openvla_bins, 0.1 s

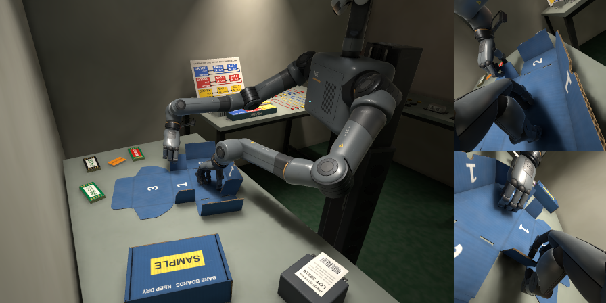R -238 43 1207, -17 89 43, 9 45 -89, 9, tips 18 27 108, 25 62 109, 6 44 75, -13 40 66. L -59 127 1106, -3 89 46, 68 35 -64, 45, tips 16 -14 124, 26 -76 124, 6 -75 124, -15 -78 121. Base. Camera 644, 3 -89 -46

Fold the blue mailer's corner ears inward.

128 128 128 128 128 128 11 128 129 128 128 127 128 128 128 128 128 128 128 127 129 128 128 127 127 77 128 130 128 128 126 128 128 128 128 128 128 128 128 128 128
